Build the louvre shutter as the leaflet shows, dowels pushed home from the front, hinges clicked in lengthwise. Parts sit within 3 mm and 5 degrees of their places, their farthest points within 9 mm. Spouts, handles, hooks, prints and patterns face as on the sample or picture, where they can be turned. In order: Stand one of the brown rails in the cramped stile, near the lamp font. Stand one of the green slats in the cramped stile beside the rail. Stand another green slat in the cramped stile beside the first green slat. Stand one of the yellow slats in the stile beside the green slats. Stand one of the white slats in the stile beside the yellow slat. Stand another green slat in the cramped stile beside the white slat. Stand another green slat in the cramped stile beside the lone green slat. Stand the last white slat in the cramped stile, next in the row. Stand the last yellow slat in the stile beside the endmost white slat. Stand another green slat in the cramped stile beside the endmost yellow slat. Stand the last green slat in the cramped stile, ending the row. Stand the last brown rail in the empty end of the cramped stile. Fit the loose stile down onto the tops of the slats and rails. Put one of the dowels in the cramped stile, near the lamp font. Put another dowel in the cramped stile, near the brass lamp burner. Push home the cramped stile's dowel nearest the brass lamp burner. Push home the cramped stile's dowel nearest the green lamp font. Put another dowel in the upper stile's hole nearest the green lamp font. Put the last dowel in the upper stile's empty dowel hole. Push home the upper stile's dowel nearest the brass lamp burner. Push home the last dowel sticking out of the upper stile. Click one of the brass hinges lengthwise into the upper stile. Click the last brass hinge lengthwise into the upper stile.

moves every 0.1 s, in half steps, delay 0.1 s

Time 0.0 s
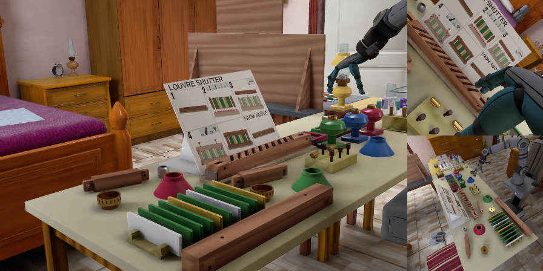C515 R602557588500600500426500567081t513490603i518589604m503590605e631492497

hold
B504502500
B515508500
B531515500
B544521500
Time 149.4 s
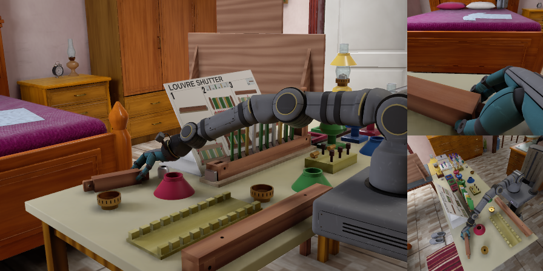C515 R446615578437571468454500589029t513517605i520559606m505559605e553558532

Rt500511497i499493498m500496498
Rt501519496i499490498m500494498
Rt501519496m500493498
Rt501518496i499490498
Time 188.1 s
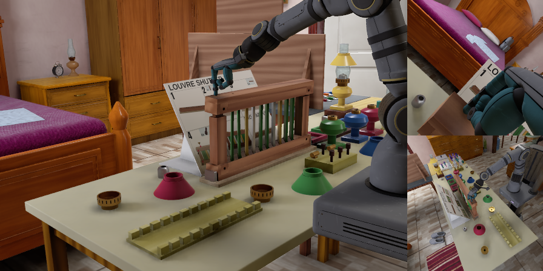C515 R507554577475597507428477566000t518537567i515539604m505537563e586493500

hold
Ri499505501
Ri499504501
hold
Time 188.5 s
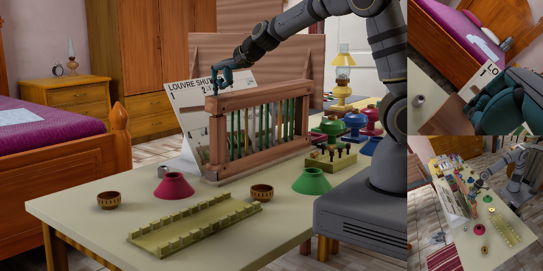C515 R507554577475597507428477566000t518537567i515539604m505537563e586493500

hold
hold
Ri499505501
hold
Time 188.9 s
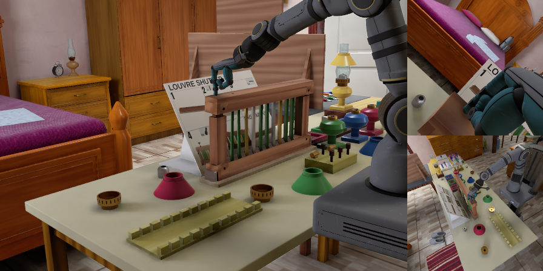C515 R507554577475597507428477566000t518537567i515539604m505537563e586493500

hold
hold
R500488500i499505501
R502474500
R507470495498500498500
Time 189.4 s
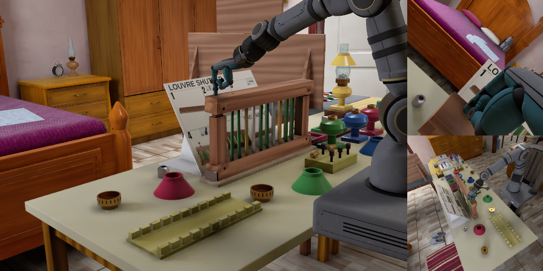C515 R507554576476597507428477566000t518537567i514540604m505537563e586493500

R511480491496498496500i500501500
R511502491497498494500i500499500
R507518495i500501500
R504518498498500498500i500501500
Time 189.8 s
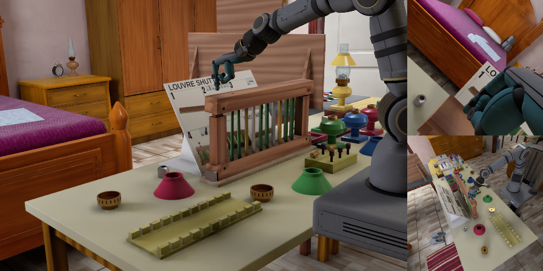C515 R508551575477597506427479565000t518537567i515539604m505537563e588492499

hold
Ri500499500
R500502500i500498500
Ri500499500
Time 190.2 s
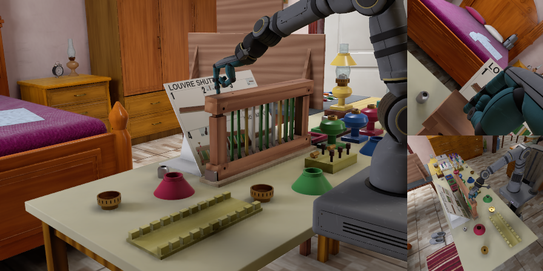C515 R509553575478597505427480565000t518537567i515540604m505537563e588492499

Ri500501500
R500506502
R500512502i500501500
R500518500
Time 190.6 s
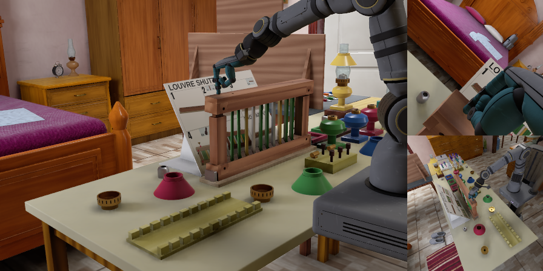C515 R509553575478597505427480565000t518537567i515539604m505537563e588492499

R500520500i500501501
R500526498
R500536500
R498546500i499504501
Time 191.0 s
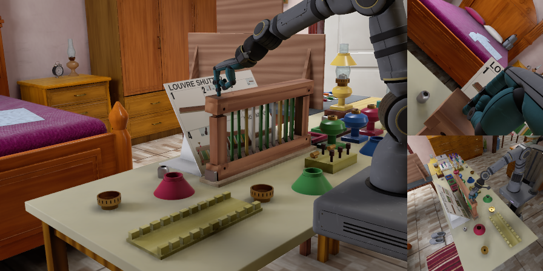C515 R509555574477597506427479566000t517537567i515537603m505537563e588492500

R498554498i499506502
R498556498i498507503
R495504506500500500500i498509504
Ri498510504
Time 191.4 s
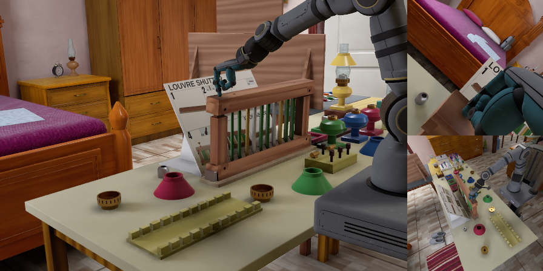C515 R509555575475597507428477566000t518537567i516534602m505537563e587492500

hold
Ri498508502
Ri498508502
R500504502i498508502
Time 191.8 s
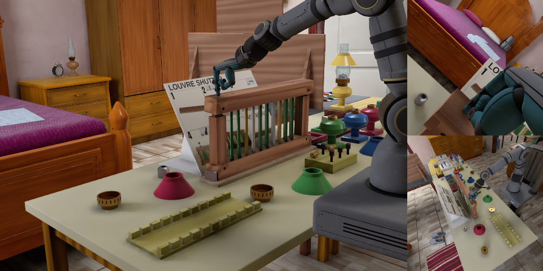C515 R508555575475597507428477566000t518537567i515538604m505537563e588492500

R500502502i498508502
R500500500
Ri498508502
hold
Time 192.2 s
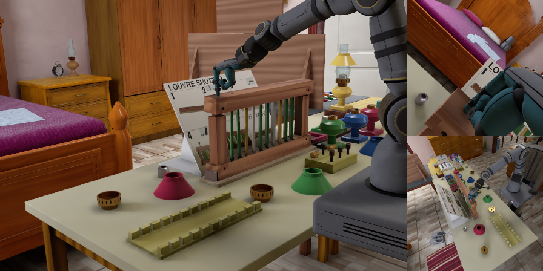C515 R508555575476597507428477566000t518537567i514541605m505537563e588492500

hold
hold
Ri499504501
Ri499503501
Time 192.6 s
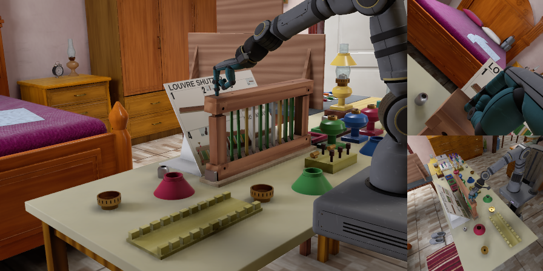C515 R508554575476597507428477566000t518537567i514543606m505537563e588492500

Ri499502500
Ri499502500
Ri499503501
Ri499501500
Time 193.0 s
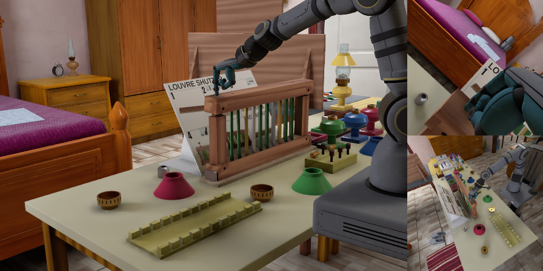C515 R508554575476597507428477566000t518537567i514544605m505537563e588492500

Ri499500500
hold
Ri500499500
Ri500499500
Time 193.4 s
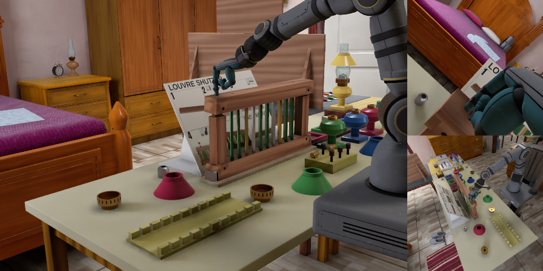C515 R508554575476597507428477566000t518537567i514544605m505537563e588492500

R500502502i500498500
Ri500499500
Ri500497499
hold
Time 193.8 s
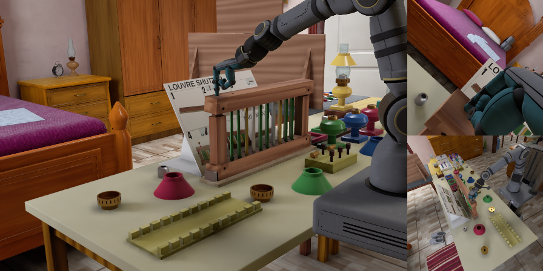C515 R508554575476597507428477566000t518537567i514542605m505537563e588492500

Ri500497499
Ri500498499
hold
R500492502
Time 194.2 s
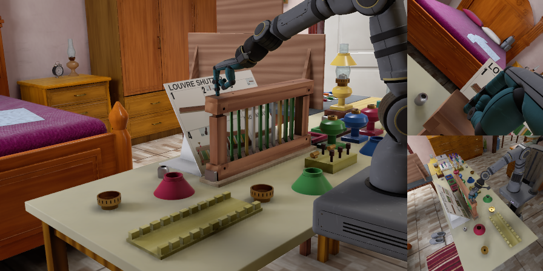C515 R508554575476597507428477566000t518537567i514540605m505537563e588492500

R500476502i500498499
R500468502498500498500i500499500
R500474502498500496500i500499500
R500492502i500500501
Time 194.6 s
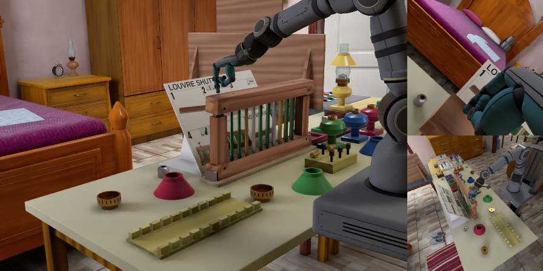C515 R508551575476597506428478566000t518537567i515538604m505537563e589492499

R500510502498500496500i500501501
R500518502
hold
hold
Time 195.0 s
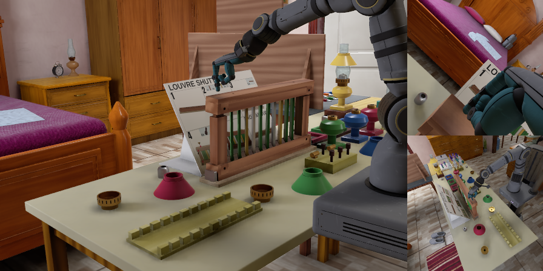C515 R508552575478598505427480566000t518537567i515539604m505537563e588492499

hold
hold
R500508502
R500516502500498502500
R500522502
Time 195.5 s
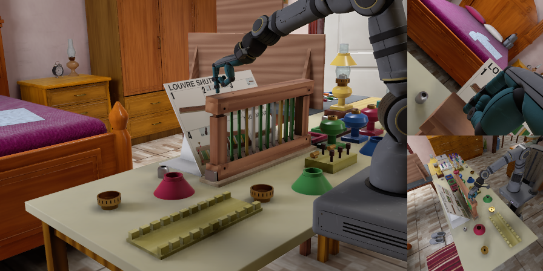C515 R508553575479598505427480566000t518537567i515540604m505537563e588492500

R500522500
R502526498i500499500
R502538498i500499500
R500546498
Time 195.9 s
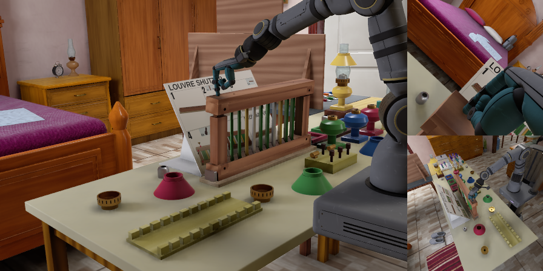C515 R508555575477597506427479565000t518537567i515538604m505537563e587492500

R500554500i499503501
R498554500i499502501
R495504506500500500500
Ri499503501
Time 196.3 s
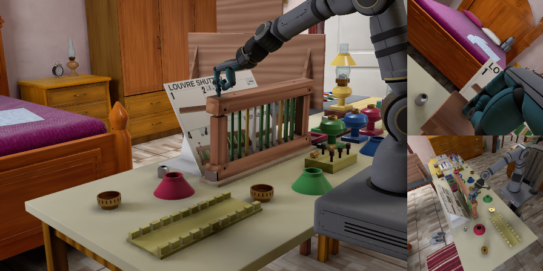C515 R508555575475597507428477565000t517537567i515537603m505537563e587492500

Ri499504501
Ri499505502
Ri499505502
R500504502
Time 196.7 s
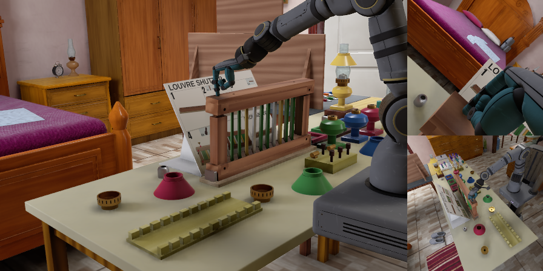C515 R508555576475597507428477565000t517537567i515538603m505537563e588493500

R500502502i499504501
R500500502i499506502
R500494502
R500480502
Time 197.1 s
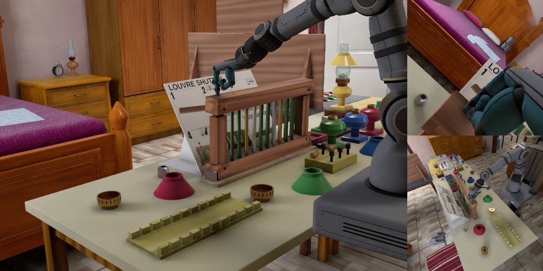C515 R508555575475597507428477565000t518537567i515539604m505537563e588492500

R500470500498500498500i499502501
R504472496498500496500i500498499
R507486495497500494500i501497499
R507506495
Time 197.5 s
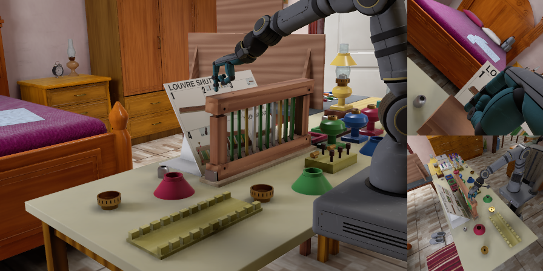C515 R508551575476597506428478565000t518537567i514543605m505537563e589492500

R504518498i500499500
Ri500498500
Ri500499500
hold
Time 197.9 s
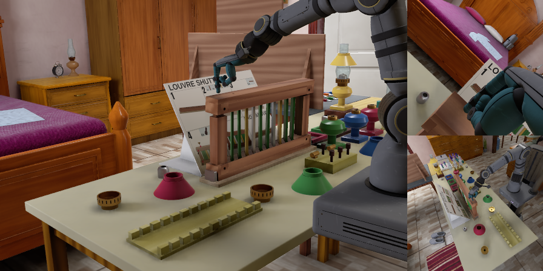C515 R509552574478597505427480565000t518537567i514541605m505537563e589492499

hold
R502510500500500498500
R502518500
R502524500
R500522500
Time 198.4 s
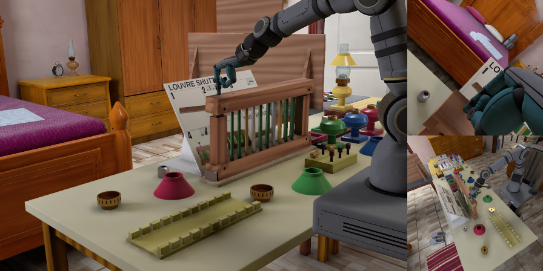C515 R509554574479598505427481565000t518537567i515540605m505537563e589492499

R500526500500500500500
R500536500
R500542500
R500550500i499503501
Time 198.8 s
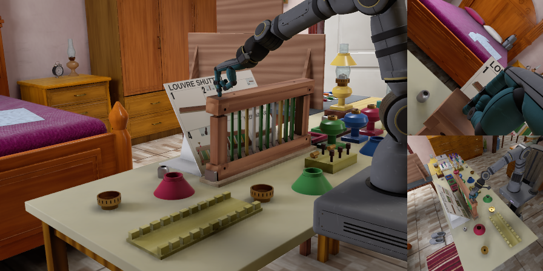C515 R509555574477597506427479566000t518537567i515537604m505537563e589492500

R495502506500500500500
hold
R495504508500500500500i499504501
Ri499505501
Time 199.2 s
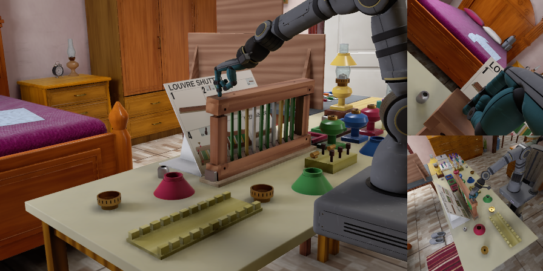C515 R509555575477597507428478565000t517537567i515538604m505537563e589492500

hold
R500504502
R500494502
R500478502
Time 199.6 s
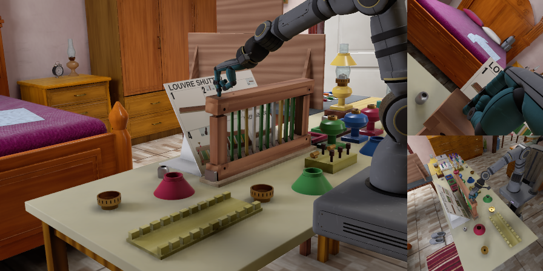C515 R509555575476597507428478565000t517537567i515538604m505537563e589492500

R500472502498500498500i499505502
R502476500i499502501
R502494500498500496500
R500512498498500498500i500499500
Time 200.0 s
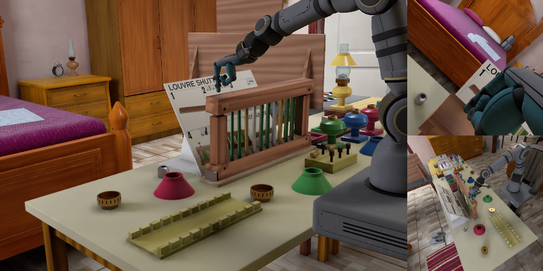C515 R509551575477597506428479566000t517537567i514542605m505537563e590492499

R500518500498500498500
hold
hold
hold
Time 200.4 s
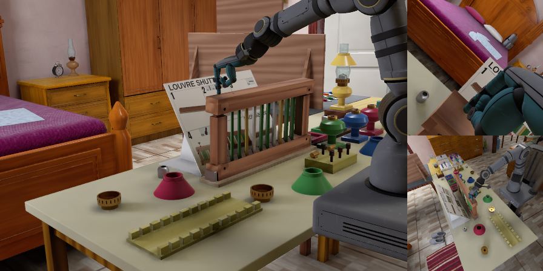C515 R509553575478597505427480566000t518537567i514540605m505537563e589492500

R500506500
R500512500
R500518500
R500520500
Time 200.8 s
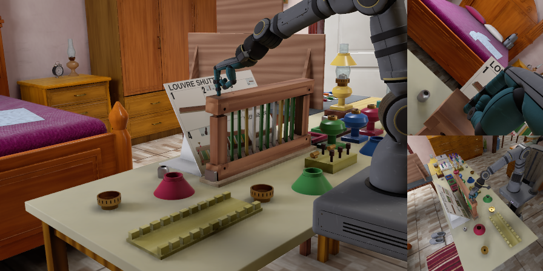C515 R509555574478598505427480566000t518537567i514540605m505537563e589492500

R500526500
R500536500500498500500
R500542500
R500548498
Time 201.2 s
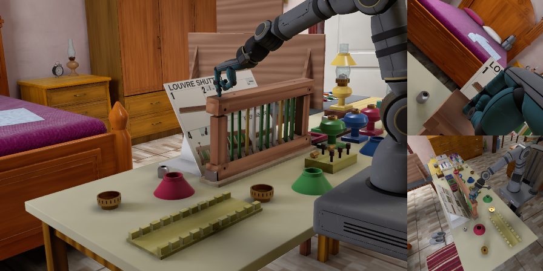C515 R509555574476597506428478565000t518537567i515538604m505537563e589492500

R500550500
R495502506500500500500i499504501
R495504506
Ri499504501
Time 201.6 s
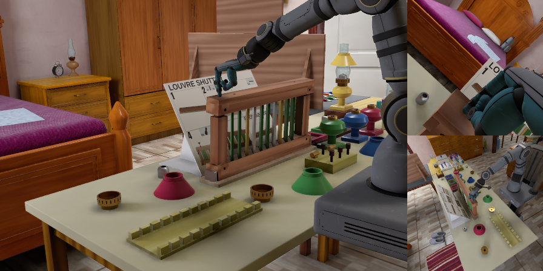C515 R509555574475597507428477565000t518537567i515539604m505537563e589492500

hold
Ri499506502
R500504502i499506502
R500502502i499506502
R500500502i499506502
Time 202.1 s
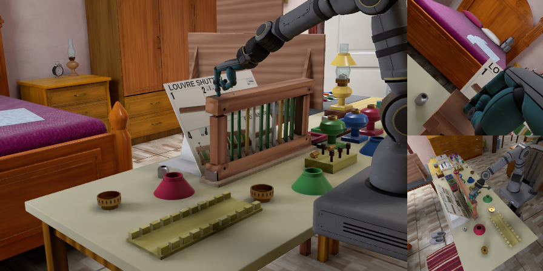C515 R509555575475597507428477565000t518537567i515540604m505537563e590492500

Ri499506502
R500494502
R500480502
R500470502498500498500i501497499
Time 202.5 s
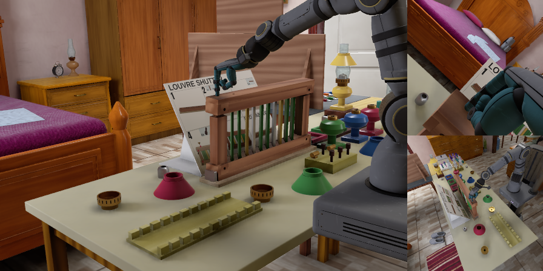C515 R509554575475597507428477565000t518537567i514546606m505537563e590492500

R500472502498500496500i501495499
R500488500497500494500i501495499
R500508500
R502518500
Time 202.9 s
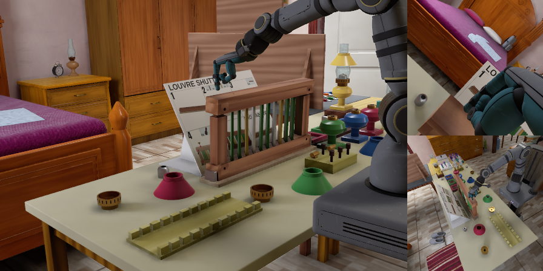C515 R509550574478597506427480565000t518537567i515542605m505537563e590492499

R502516502
hold
hold
hold
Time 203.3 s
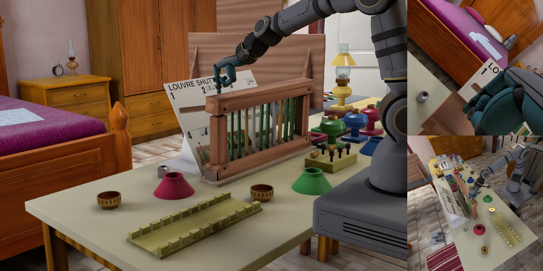C515 R509553575478597505427480565000t518537567i515539604m505537563e589492500

R500508498
R500516498
R500522498
R500522500
R500526500
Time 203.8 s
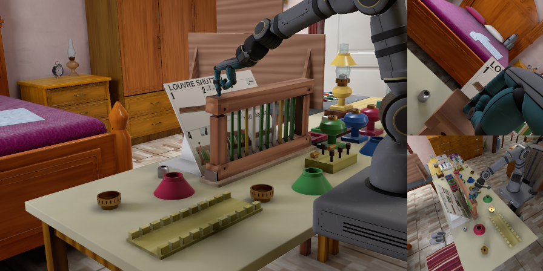C515 R509555574478597505427480565000t518537567i515539604m505537563e589492500

R500534498
R500542498
R500548500i499502501
R498548500
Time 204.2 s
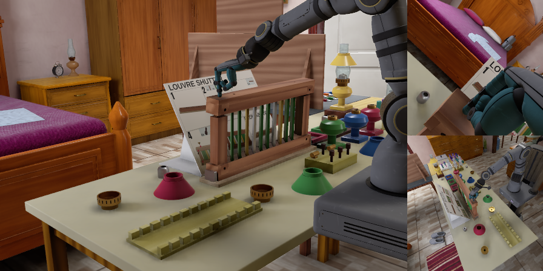C515 R509555574476597506428478565000t517537567i515538604m505537563e589492500

Ri498505502
R495504506500500500500i499503501
Ri499504501
hold
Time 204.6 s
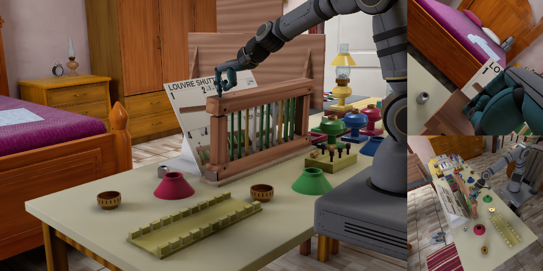C515 R509555574476597507428477565000t517537567i515538604m505537563e589492500

hold
Ri498507502
hold
R500504504
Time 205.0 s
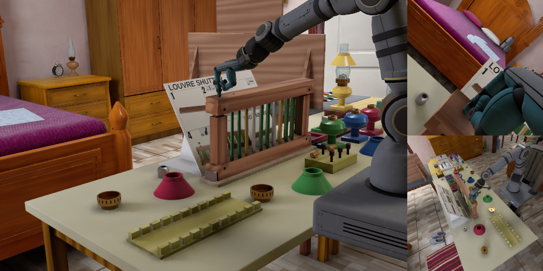C515 R509555574475597507428477565000t517537568i515537604m505537563e590492500

R500502504
R502488504
R503472506i498506502
R516460518500504496500i499505501
R535460535501508494500i500501500
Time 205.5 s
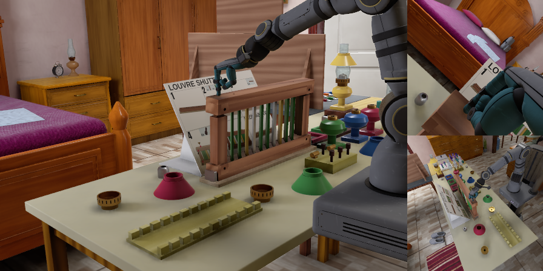C515 R509553575475597507428477565000t517537567i514541605m505537563e590492500

R559472558503514492500i500498499
R577486576503518490500
R588496587503520486500
R592502591503520484500i500499500
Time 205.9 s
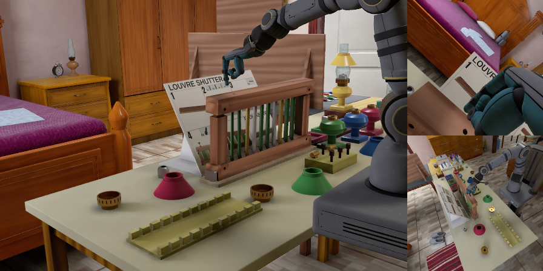C515 R517548583480597510432479570000t518537567i514541605m505537563e592492500

R592502593505520486500
R594502593505522486500
R592502591505522486500
R592500591505522486500
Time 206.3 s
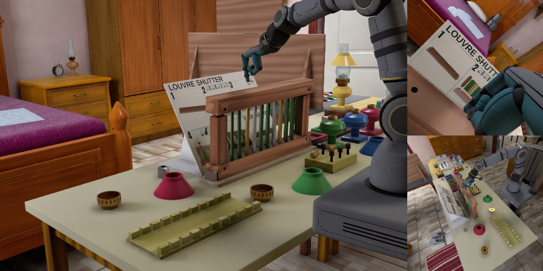C515 R534548598490599514439483577000t518537567i514541605m505537563e589493504

R592502591505522486500
R592502593505522486500
R592502593505520484500
R592502593505520484500e471530556
